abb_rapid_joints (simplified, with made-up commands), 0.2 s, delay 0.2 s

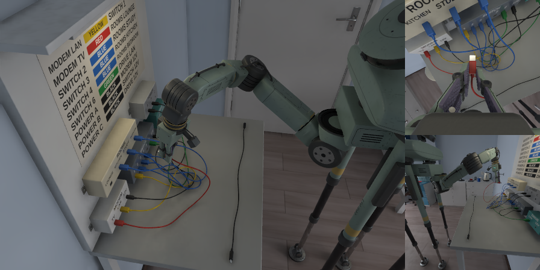R joints 31 117 -75 91 102 -104 90, 738 145 249, 23 -12 -96, -44 -90 1, 14. Torso joints 602. Base. Camera 530 758 894, 12 -74 -67, -99 -16 0
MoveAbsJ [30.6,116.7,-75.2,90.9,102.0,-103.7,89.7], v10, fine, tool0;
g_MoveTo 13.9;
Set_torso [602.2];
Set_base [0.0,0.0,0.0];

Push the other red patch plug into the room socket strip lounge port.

MoveAbsJ [16.3,115.2,-78.9,76.3,97.4,-101.3,71.7], v300, fine, tool0;
g_MoveTo 0.0;
